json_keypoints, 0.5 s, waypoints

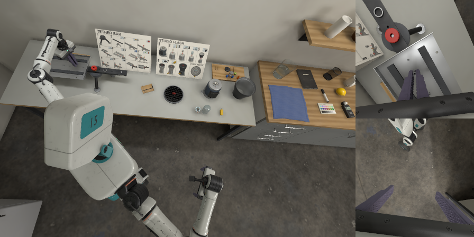R 329 -430 253, 0 0 -100, 90 43 0, 128. L 263 771 162, 0 0 -100, -93 -36 0, 8. Base. Camera 168 -245 1218, 33 17 -93, 71 -69 12
{"right": {"points": [328.8, -430.0, 373.2, 262.1, -461.6, 253.1, 395.8, -398.2, 253.3]}, "left": {"points": [263.1, 770.9, 281.9, 249.5, 765.9, 161.9, 276.0, 776.0, 161.8]}, "base": [0.0, 0.0, 0.000]}

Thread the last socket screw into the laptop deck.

{"right": {"points": [329.3, -429.8, 373.3, 262.3, -461.8, 253.4, 396.1, -398.3, 253.2]}, "left": {"points": [261.8, 771.1, 276.4, 252.0, 767.9, 156.5, 270.8, 775.0, 156.4]}, "base": [-0.3, -0.1, 0.001]}
